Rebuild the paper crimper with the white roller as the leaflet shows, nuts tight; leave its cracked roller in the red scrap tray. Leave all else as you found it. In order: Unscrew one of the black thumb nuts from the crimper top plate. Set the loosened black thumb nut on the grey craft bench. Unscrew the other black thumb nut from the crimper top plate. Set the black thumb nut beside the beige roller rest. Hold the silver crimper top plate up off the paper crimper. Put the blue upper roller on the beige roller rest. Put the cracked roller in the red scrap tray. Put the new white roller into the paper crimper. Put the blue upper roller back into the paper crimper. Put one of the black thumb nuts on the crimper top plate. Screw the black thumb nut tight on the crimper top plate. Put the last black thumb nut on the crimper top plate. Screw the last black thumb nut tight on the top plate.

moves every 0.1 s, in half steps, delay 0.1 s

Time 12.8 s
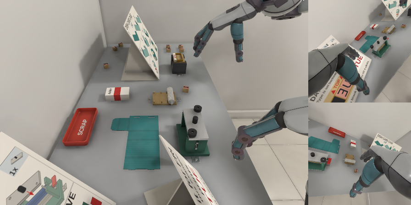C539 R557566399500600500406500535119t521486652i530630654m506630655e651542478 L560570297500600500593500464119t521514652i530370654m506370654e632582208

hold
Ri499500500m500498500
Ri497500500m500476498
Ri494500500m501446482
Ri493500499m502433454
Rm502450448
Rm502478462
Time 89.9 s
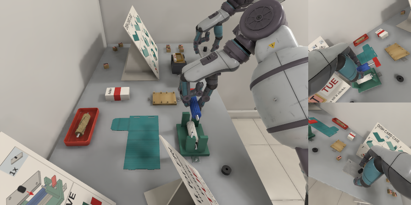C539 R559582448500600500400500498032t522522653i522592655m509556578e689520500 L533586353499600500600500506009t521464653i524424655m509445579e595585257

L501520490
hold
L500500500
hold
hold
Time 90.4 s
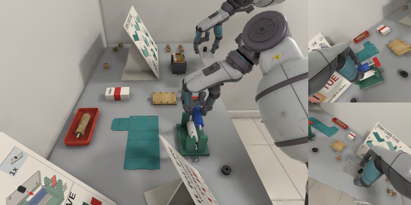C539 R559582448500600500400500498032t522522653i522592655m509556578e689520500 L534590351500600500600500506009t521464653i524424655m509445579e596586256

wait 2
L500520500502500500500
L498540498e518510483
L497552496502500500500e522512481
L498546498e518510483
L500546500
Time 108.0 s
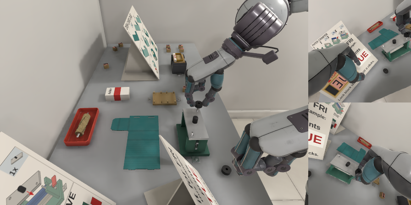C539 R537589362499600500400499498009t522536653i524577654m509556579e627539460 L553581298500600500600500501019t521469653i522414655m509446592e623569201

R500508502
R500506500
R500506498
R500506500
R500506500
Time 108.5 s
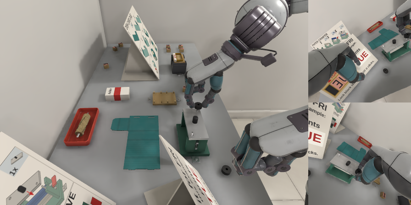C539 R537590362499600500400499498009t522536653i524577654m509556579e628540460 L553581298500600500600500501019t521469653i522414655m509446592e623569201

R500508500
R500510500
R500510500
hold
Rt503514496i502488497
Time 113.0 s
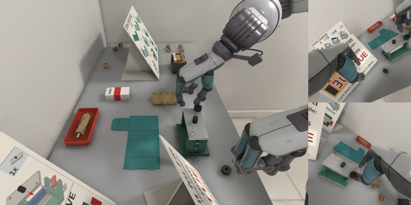C539 R533592364499600500400499498014t515535652i523585655m509554593e628540460 L553581299500600500600500501019t521469653i522414655m509446592e623569201

R488502453t506494501
R466502468t507499501
R454502488t507504500e474492475
R456500516t504507499e489488493
R468500534t501510499e503488510
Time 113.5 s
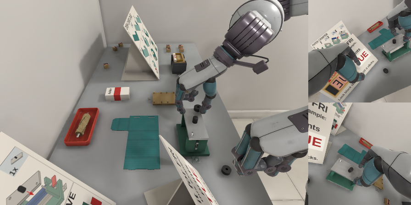C539 R529592357500600500400500498026t524523654i523585655m509554593e622540453 L553581298500600500600500501019t521469653i522414655m509446592e623569201

R490500548t497509499
R511500551t491508499
R531500538t488501500
R544502514t490495500
R542502484t494491501
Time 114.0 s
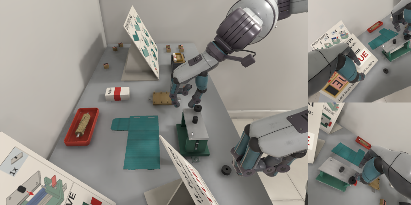C539 R529592366499600500400499499009t521540652i523585655m509554593e628540460 L553581299500600500600500501019t521469653i522414655m509446592e623569201

R530502466t498490501e495504493
R508502455t501491501e479502477
R486502453t504495501e471500467
R466502468t507499501
R454500488t507504501
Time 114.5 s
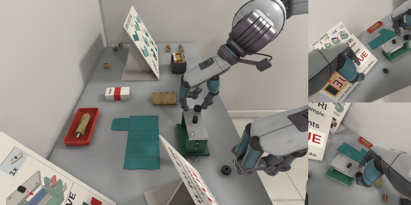C539 R533592358500600500400500498026t516523653i523585655m509554593e624540455 L553581299500600500600500501019t521469653i522414655m509446592e623569201

R456500516t505509500
R464500533t501512499
R473500538t498511499
R480500533t492508498
R488500520t492503499
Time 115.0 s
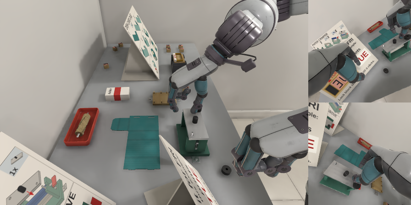C539 R524592361500600500400500499016t525533653i523585655m509554593e623540454 L553581298500600500600500501019t521469653i522414655m509446592e623569201

Rt497499500
Rt499497500
hold
Rt501498500
hold
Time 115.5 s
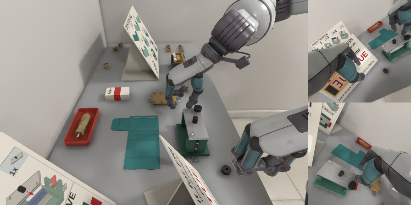C539 R524592363499600500400499498017t521532653i523585655m509554593e623540455 L553581298500600500600500501019t521469653i522414655m509446592e624569201

R500500500
R511500505
R528500516e520496526
R545500520e527496535
R550500510t500497501
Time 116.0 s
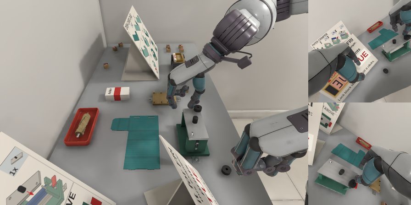C539 R527592365499600500400499498015t522534652i523585655m509554593e626539459 L553581298500600500600500501019t521469653i522414655m509446592e623569201

R545502486t500494501
R531502464t501493502
R510502452t503494501
R485504451t505497501
R466504468t506501500e471496467
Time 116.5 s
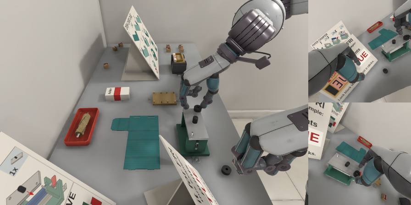C539 R534592360499600500400499498024t518525654i523585655m509554593e625541456 L553581299500600500600500501019t521469653i522414655m509446592e623569201

R456502490t504505500
R458500516t502507499
R470502534t499507499
R490502546t496507499
R512502549t492504499
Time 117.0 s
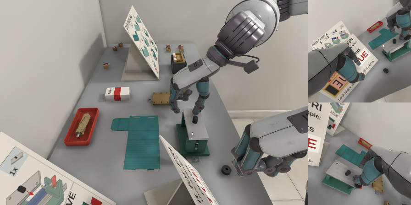C539 R526592360500600500400500498017t529532653i523585655m509554593e623540455 L553581298500600500600500501019t521469653i522414655m509446592e624569201

R532502532500492500500t491499500
R543502508500478500500t493494501e529492536
R542500480500466500500t496491502e518488526
R533500461500462500500t499490502e506488511
R523500463500464500500t502493501e501492508
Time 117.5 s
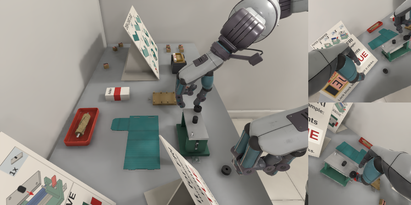C539 R533592364499600501401499483017t516532653i523585655m509554593e629538462 L553581299500600500600500501019t521469653i522414655m509446592e624569201

R518500481498464500500e508488513
R514502502498462498500t504500500
R508502515498462498500t503502500
R502502514500456498500t502503500
R497502510500444498500
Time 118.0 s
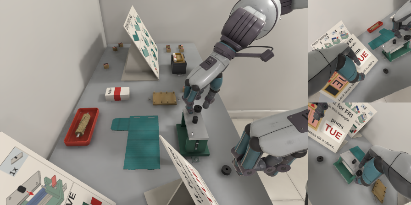C539 R537593361499600501412500452021t521528654i523585655m509554593e631534466 L553581299500600500600500501019t521469653i522414655m509446592e624569201

R496498503498434498500
R498500500498432498500
R498498500498446500500e487488494
R498498500498472500500
R498500502
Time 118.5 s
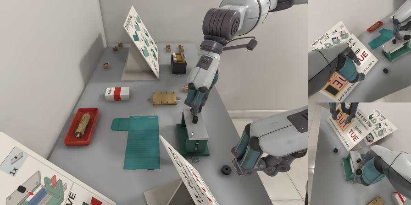C539 R537593361499600500446500416019t521530654i523585655m509554593e629530465 L553581299500600500600500501019t521469653i522414655m509446592e623569201

hold
hold
hold
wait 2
Rt500505500i500497500
Rt500506499i500496500
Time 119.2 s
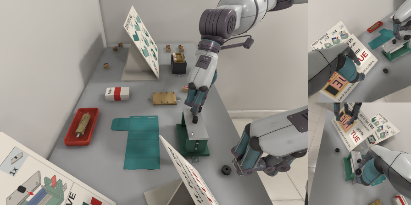C539 R537593361499600500447500415019t521530654i523585655m509554593e629530465 L553581299500600500600500501019t521469653i522414655m509446592e623569201

Ri500496500
Rt500505500i501495500
Rt500503500i501495500
Rt500498500
Rt500501500i500499500
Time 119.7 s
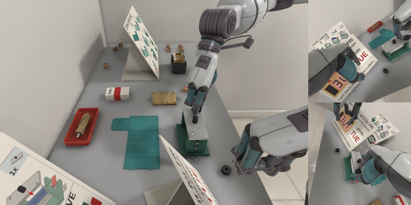C539 R537593361499600500447500415010t521536653i524579655m509554593e629530465 L553581299500600500600500501019t521469653i522414655m509446592e623569201

Rt501509498i501492498m500500499
Rt501518495i502484495m500500496
Rt502524492i503478492
Rt502522493m500500496
Rt502522493i504478492m500500496
Rm500500496
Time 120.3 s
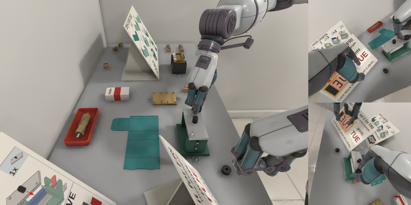C539 R537593361499600500447500415006t521539653i524577654m509554588e629530465 L553581299500600500600500501019t521469653i522414655m509446592e623569201

Rm500500496
Rm500500496
R500500500500502500500
R500500500500514500500m500500496
R500500500500528500500
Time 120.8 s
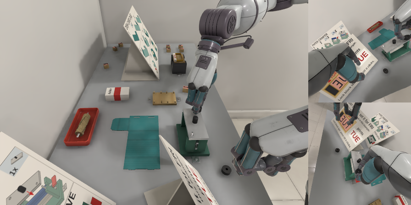C539 R537593361499600500446500416006t521539653i524577654m509554582e629530466 L553581299500600500600500501019t521469653i522414655m509446592e623569201

R500502500500538500500
R500502500500540500500t504522493m500502498
R500500500500540500500e504502503
R500500500500540500500
R500500500502540500500
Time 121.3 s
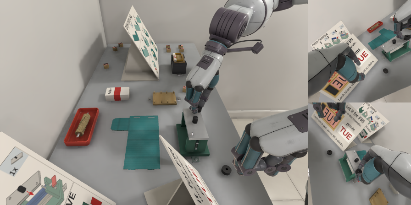C539 R537593361500600500422500438007t519539653i524576654m509556578e630531467 L553581298500600500600500501019t521469653i522414655m509446592e623569201

R500502500502540500500
R500500500502540502500
R500500502500542502500t506523493
R500500502500542502500e494516487
R500500502500540500500
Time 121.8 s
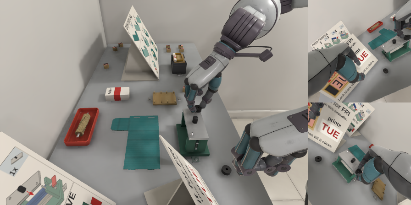C539 R537593361500600499405499469007t519539653i525576654m509556578e630536464 L553581298500600500600500501019t521469653i522414655m509446592e623569201

R500500500502540500500
R500502500502540500500
R502502500502540500500
R500500502502540500500t508523493i502479493e482512474
R500500500502540500500
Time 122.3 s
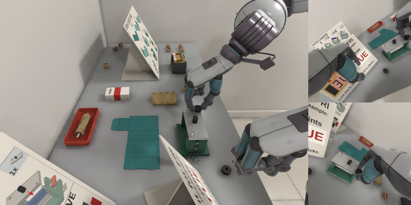C539 R537593361500600499400500503007t519539653i525577654m509556578e627540459 L553581298500600500600500501019t521469653i522414655m509446592e623569201

R500500502502540500500
R500502502502530500500
R500502502502520500500
R500500502502516500500
R502502502500516500500e490500489
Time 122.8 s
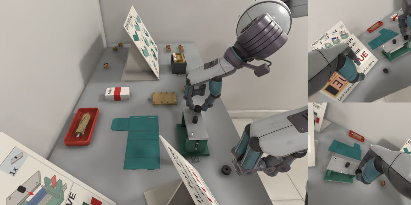C539 R537593361499600500404499528007t519539653i524576654m509556578e624543454 L553581298500600500600500501019t521469653i522414655m509446592e623569201

R500500500500494500500t509523493i503480493
hold
R500500502
hold
hold
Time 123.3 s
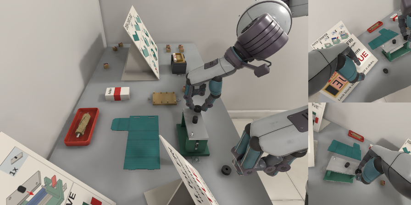C539 R537593362499600500404499527007t520538653i524577655m509556578e624542454 L553581299500600500600500501019t521469653i522414655m509446592e623569201

Rt504512497i501490497 Lt500501500i500499500
Rt500501500i500500501
Rt500499500i500501500
hold
Rt501499500i500500499
Ri500501500
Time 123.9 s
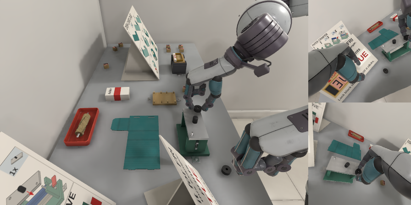C539 R537593362499600500404499527011t519536653i523579655m509556578e624542455 L553581299500600500600500501020t521470653i522413655m509446592e623569201

Rt501495500i499505500m500500501
Rt502493500i499508500m500499506
Ri499506500m500499507
Rt501498500i500502500m500500507
Rm499500507
Rm499499506
